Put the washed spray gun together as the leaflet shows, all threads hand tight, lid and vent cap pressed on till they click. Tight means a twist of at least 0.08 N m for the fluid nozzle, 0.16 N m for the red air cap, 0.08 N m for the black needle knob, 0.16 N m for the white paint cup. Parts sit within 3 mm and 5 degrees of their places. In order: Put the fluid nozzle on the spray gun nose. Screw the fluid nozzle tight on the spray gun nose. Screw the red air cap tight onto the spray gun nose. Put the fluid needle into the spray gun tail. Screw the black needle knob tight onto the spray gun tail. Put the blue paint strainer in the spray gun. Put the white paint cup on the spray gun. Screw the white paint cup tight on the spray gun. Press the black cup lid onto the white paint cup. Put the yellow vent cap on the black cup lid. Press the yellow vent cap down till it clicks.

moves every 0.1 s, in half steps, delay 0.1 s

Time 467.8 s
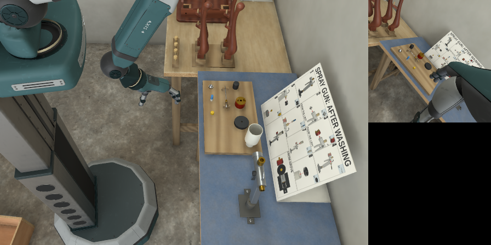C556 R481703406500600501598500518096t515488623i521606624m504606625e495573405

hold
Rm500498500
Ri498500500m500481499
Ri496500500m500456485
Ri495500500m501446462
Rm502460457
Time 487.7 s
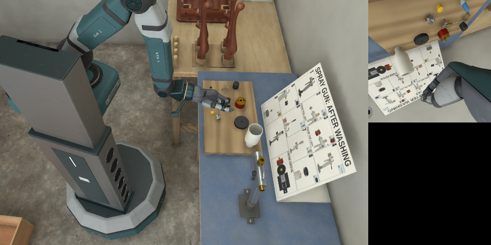C556 R542710403574485435564544563000t515541624i517552626m506544571e472613423

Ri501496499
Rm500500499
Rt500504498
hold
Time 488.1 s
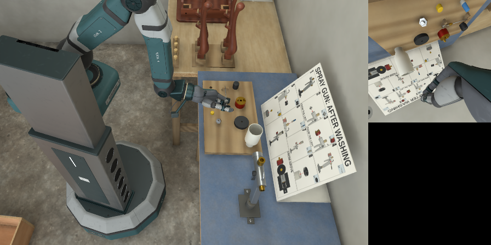C556 R542710403574485435564544563000t515541625i517552626m506544569e472613423

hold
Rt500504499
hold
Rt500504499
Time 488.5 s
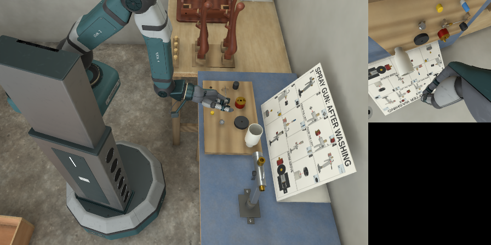C556 R542710403574485435564544563000t515540624i517551626m506544568e472613423

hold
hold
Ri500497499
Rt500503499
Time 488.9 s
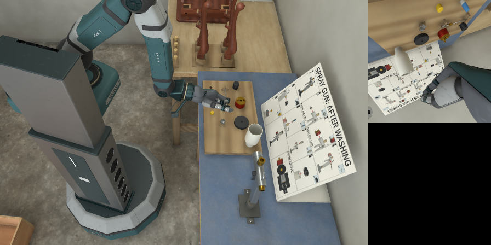C556 R542710403574485435564544563000t515540624i518551626m506544568e472613423

R499502502503500502500i500498499
R499512509519502507500t500497499i499504500m500500502
R499526518538504511500t500488500i498516502m500500504
R499538525554506518500t500483500i498522502m500500506
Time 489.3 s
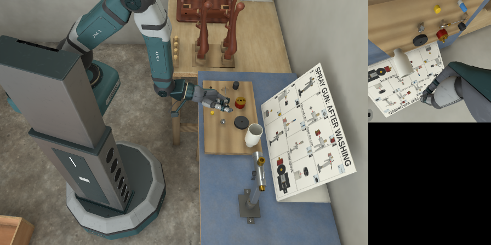C556 R542711404574490434564541565000t515538624i517550625m506544569e471613423

R500546531566512523500t500486500i499520500
R501548533569516525500
R500550535568520527500t500498500
R503550534567526528500i499501499
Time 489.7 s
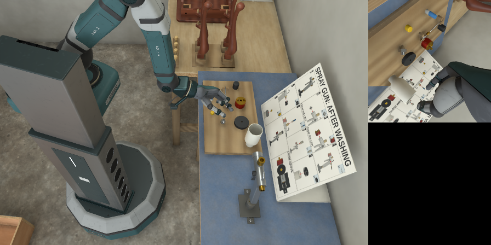C556 R541722409567530432565519573020t515522624i516571626m506544574e469610425

R504552533567530528500
R504552533564534529500
R505554531558536528500
R505554524545532522500
